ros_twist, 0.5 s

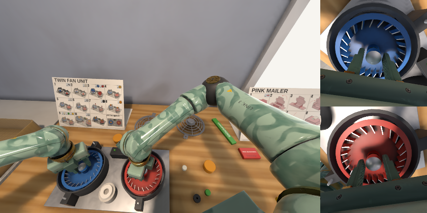R 326 -20 873, -1 1 -100, 83 -56 -1, 39. L 427 220 873, 0 0 -100, 26 -96 0, 39. Base. Camera 143 -28 1385, 70 -25 -67, -34 -94 0

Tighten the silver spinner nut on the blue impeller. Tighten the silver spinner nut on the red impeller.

right_twist: {linear: {x: 0.000, y: -0.001, z: 0.001}, angular: {x: 0.00, y: -0.01, z: 2.12}}
right_gripper: {position: 0.039}
left_twist: {linear: {x: -0.002, y: 0.001, z: 0.000}, angular: {x: 0.00, y: 0.00, z: 2.11}}
left_gripper: {position: 0.039}
cmd_vel: {linear: {x: 0.000, y: 0.000}, angular: {z: 0.000}}
